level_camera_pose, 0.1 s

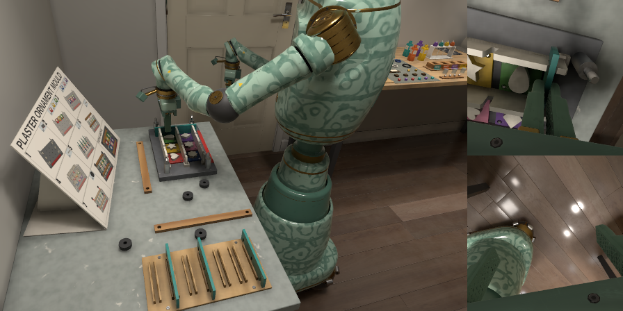R 39 688 1489, 0 100 0, 13 0 99, 110. L -178 626 1029, 0 100 0, -31 1 95, 5. Base. Camera 679, 5 58 82, 100 -8 0
R510672622500600500513500599110 L456657507500600500469501595005 B500500500

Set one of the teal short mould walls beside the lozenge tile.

L455657507500600500469500595018
